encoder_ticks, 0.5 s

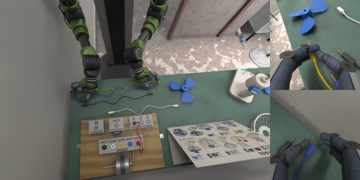R joints -16 -15 112 154 59 -44, 467 -271 48, 28 -75 -60, -73 -58 38, 20, tips 0 -19 145, 12 19 147, -12 18 147. L joints -31 -14 113 143 72 -25, 431 205 57, 20 77 -60, 78 -50 -38, 0, tips 0 6 142, 12 0 143, -12 -15 147. Torso joints 613. Base. Camera 718 -8 776, -33 10 -94, 13 99 6
1869,1875,3326,3797,2722,1546,20,0,-19,145,12,19,147,-12,18,147,1691,1893,3330,3676,2872,1760,0,0,6,142,12,0,143,-12,-15,147,613,0,0,2048

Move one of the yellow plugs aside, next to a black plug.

1869,1875,3325,3797,2722,1546,20,0,-18,145,12,18,146,-12,18,147,1780,1940,3273,3814,2725,1518,0,0,3,140,12,1,143,-12,-4,143,613,0,0,2048
